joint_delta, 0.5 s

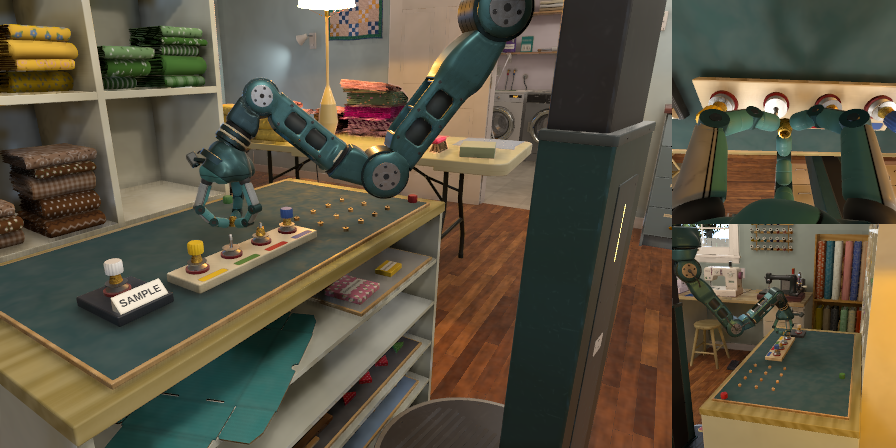R joints -48 29 101 15 -92 162, 380 378 863, 0 -1 -100, -32 -95 1, 15, tips 0 -14 136, 14 8 136, -14 8 136. Torso joints 604. Base. Camera -337 844 1145, 66 -68 -32, -72 -69 -1

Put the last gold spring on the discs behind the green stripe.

R489498476503529495485t500509493i486492489m515492488 B500500500
